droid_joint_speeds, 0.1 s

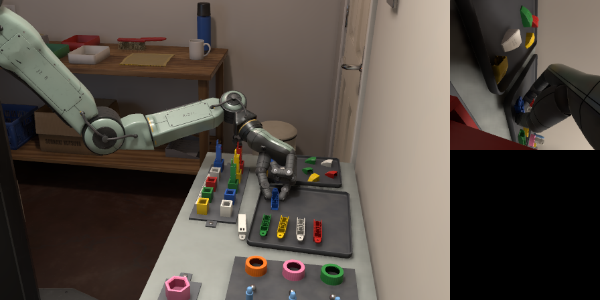R joints -48 28 72 -56 -79 7, 638 313 21, 30 -72 -63, 92 39 0, 4, tips 19 38 149, 21 71 151, 8 52 90, -13 49 79. Torso joints 563. Base. Camera 1019 -648 617, -43 80 -42, 88 48 1

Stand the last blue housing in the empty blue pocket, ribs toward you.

[0.00, 0.00, 0.01, 0.00, 0.00, 0.00, 1.00, 0.011, 0.059, -0.019, 0.012, -0.048, -0.020, 0.000, 0.000, -0.010, 0.000, 0.000, -0.020, 0.000, 0.000, 0.000, 0.00]
